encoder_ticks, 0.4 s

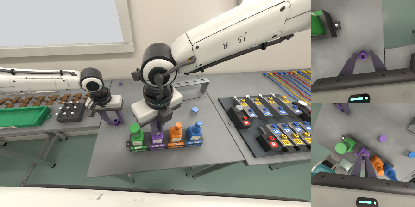R joints 123 8 -113 113 -63 63 57, 323 5 124, 0 0 -100, 56 -83 0, 13. L joints 96 49 -111 113 87 -73 70, 412 216 16, 0 0 -100, -12 99 0, 54. Torso joints 371. Base. Camera 147 3 486, 64 3 -77, 4 -100 0
3453,2141,758,3335,1327,2766,2702,13,3144,2610,782,3334,3043,1216,2845,54,371,0,0,2048

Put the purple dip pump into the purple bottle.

3452,2141,757,3336,1326,2765,2703,28,3144,2610,782,3334,3044,1216,2845,22,371,0,0,2048
